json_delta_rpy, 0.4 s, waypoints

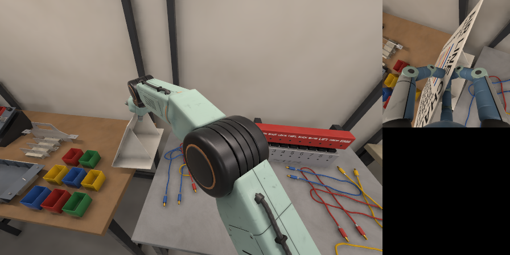R 599 544 1149, 52 45 -73, 4 -86 -50, 0, tips 0 -10 132, 5 5 132, -5 5 132. Base. Camera 54 222 1561, 75 11 -66, 14 -99 0

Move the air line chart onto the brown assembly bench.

{"arm": {"position": {"x": 6.1, "y": 54.2, "z": -36.3}, "rotation": {"roll": 0.4, "pitch": -0.7, "yaw": -2.4}, "grip": 0.10, "thumb": {"thumb_x": 0.0, "thumb_y": 17.6, "thumb_z": -14.3}, "index": {"index_x": -21.7, "index_y": -14.1, "index_z": -23.7}, "middle": {"middle_x": 21.9, "middle_y": -14.2, "middle_z": -24.2}}}
